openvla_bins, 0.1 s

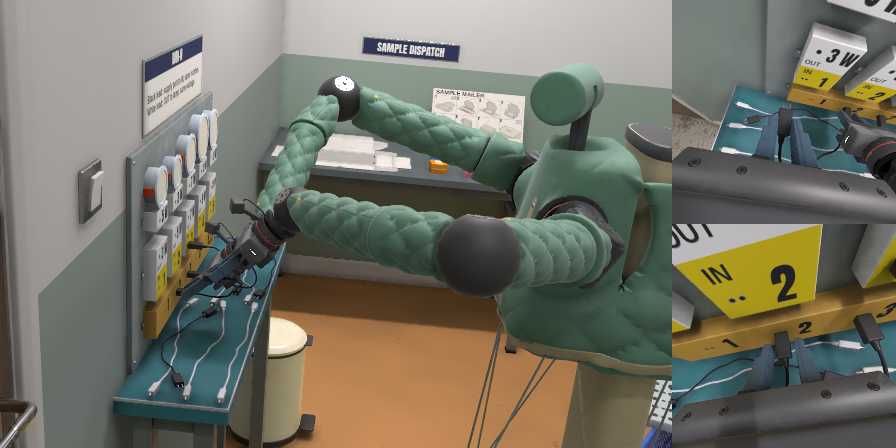R -329 149 1782, -80 55 25, 6 -33 94, 28. L -233 98 1568, -76 60 25, 6 -33 94, 17. Base. Camera 1591, 8 -94 -33

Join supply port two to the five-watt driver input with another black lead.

134 125 127 128 128 128 65 128 128 128 128 128 128 0 128 128 128
